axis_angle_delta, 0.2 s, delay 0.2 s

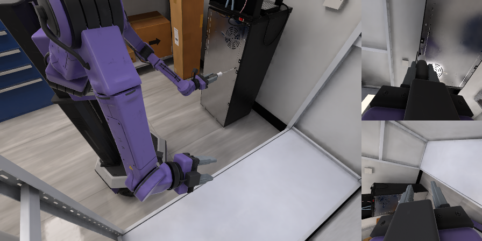R 440 -444 817, 81 31 -50, -21 -64 -74, 47. L 596 240 655, 89 46 0, -46 89 3, 29. Base. Camera 354 -671 1312, 2 65 -76, 100 -6 -3

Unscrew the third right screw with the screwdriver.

right position: 0.0 0.0 0.0
left position: 0.0 0.0 0.0; rotation: 0.89 0.45 -0.01 57.1; gripper: 2.0
base: 0.0 0.0 0.0
